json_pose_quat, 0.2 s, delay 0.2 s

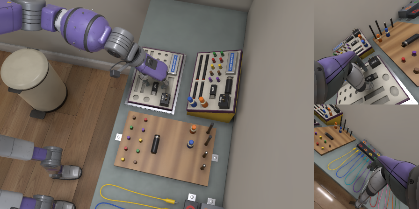R 362 -192 129, -10 0 -99, 99 0 -10, 96, tips 15 -12 123, 21 106 124, 4 106 125, -13 107 122. L 521 308 30, -1 -1 -100, -99 13 1, 23, tips 15 -20 124, 15 -74 125, 6 -43 66, -10 -41 60. Base. Camera 572 -119 914, -4 37 -93, 100 7 -2
{"right": {"position": [0.362, -0.192, 0.129], "rotation": [0.035, -0.706, -0.706, 0.037], "gripper": 0.096, "thumb": [0.015, -0.012, 0.123], "index": [0.021, 0.106, 0.124], "middle": [0.004, 0.106, 0.125], "ring": [-0.013, 0.107, 0.122]}, "left": {"position": [0.521, 0.308, 0.030], "rotation": [0.008, 0.660, -0.751, 0.001], "gripper": 0.023, "thumb": [0.015, -0.020, 0.124], "index": [0.015, -0.074, 0.125], "middle": [0.006, -0.043, 0.066], "ring": [-0.010, -0.041, 0.060]}, "base": [0.000, 0.000, 0.000]}

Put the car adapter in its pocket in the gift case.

{"right": {"position": [0.361, -0.192, 0.130]}, "left": {"position": [0.527, 0.242, 0.076], "rotation": [0.006, 0.656, -0.754, 0.000], "gripper": 0.026, "thumb": [0.015, -0.018, 0.124], "index": [0.015, -0.076, 0.125], "middle": [0.006, -0.043, 0.074], "ring": [-0.010, -0.040, 0.065]}}
